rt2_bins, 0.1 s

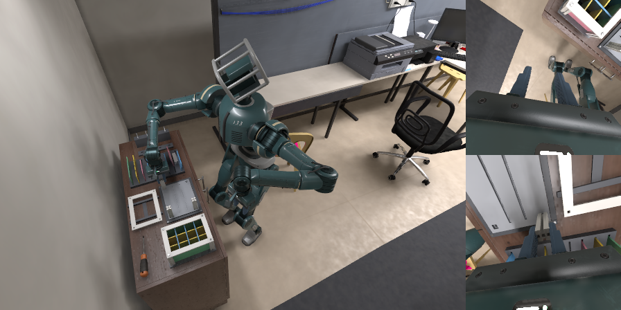R 476 -171 891, 0 0 -100, 94 -33 0, 22. L 349 330 1078, 0 0 -100, 0 -100 0, 44. Base. Camera 741 727 1975, -46 -52 -72, -75 67 -1

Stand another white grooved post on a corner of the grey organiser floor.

0 128 128 127 128 128 128 255 128 128 128 128 128 128 154 128 128 128
